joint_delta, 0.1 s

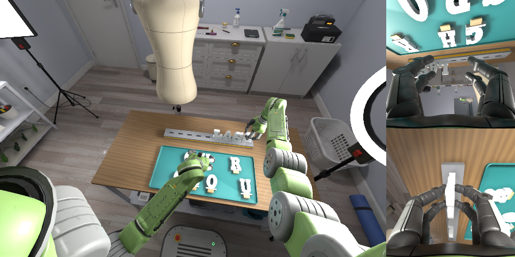R joints 9 38 20 33 157 105 -43, 665 -244 106, 8 16 -98, -100 0 -8, 9, tips 18 -12 146, 18 13 145, -18 12 146, -18 -13 145. L joints -35 -44 58 90 6 -81 -44, 454 17 153, 62 -11 -77, 22 98 4, 64, tips 18 40 146, 18 -40 146, -18 -40 146, -18 40 146. Torso joints 758. Base. Camera 108 9 837, 60 8 -79, 14 -99 0

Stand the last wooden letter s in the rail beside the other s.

R500504490497506488505491t500533479i500456468m500456468r500542470 L500500500500500500500501t500500500i500500500m500500500r500500500 B500500500
